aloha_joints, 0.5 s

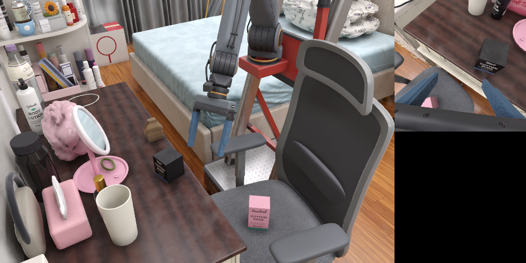R joints -37 21 123 -24 5 34, 559 363 851, 43 28 -85, 46 -88 -6, 108. Torso joints 541. Camera 922 1119 1502, -33 -75 -57, -89 44 -6
[-0.654, 0.362, 2.148, -0.421, 0.095, 0.598, 0.85, 0.541]

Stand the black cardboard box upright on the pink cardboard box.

[-0.596, 0.350, 2.027, -0.609, 0.259, 0.853, 0.85, 0.541]
